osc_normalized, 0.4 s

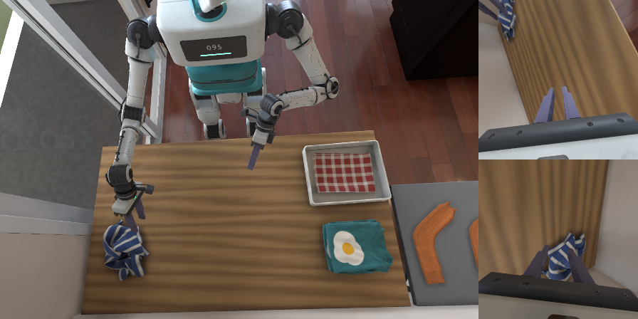R 647 -358 898, 53 -11 -84, 82 -19 54, 50. L 447 94 924, 56 -31 -77, -74 24 -63, 20. Base. Camera 735 101 1899, -30 -5 -95, 4 100 -7

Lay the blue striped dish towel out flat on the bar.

[-0.097, -0.138, -0.118, -0.032, -0.282, 0.268, 0.42, 0.000, 0.000, 0.000, 0.000, 0.000, 0.000, 0.68, 0.000, 0.000, 0.000]
